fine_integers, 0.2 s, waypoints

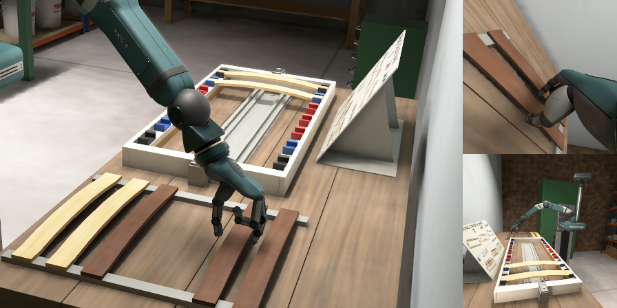R -163 -705 46, -23 0 -97, -1 -100 0, 32, tips 15 14 124, 15 79 125, 6 44 74. Base. Camera -1162 -934 649, 89 22 -40, 27 -96 7
-16345,-70479,4563,-31187,135,3691,3207,1506,1412,12419,1465,7880,12531,623,4358,7410,0,0,0

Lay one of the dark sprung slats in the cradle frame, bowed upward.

-16420,-70481,3394,-31202,132,3703,2539,1506,1912,12419,1465,7380,12531,625,4359,7421,-15,-1,1
